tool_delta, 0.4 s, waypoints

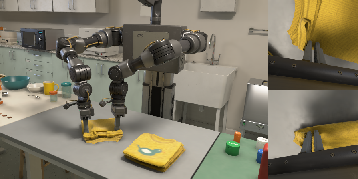R -217 527 1108, 9 99 -10, -26 12 96, 7. L -70 526 1148, -2 99 -13, -25 12 96, 8. Base. Camera 1318, 1 27 96, 100 -3 0

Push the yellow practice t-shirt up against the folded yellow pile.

R500500500500500500501 L500498501500500500501 B500500500
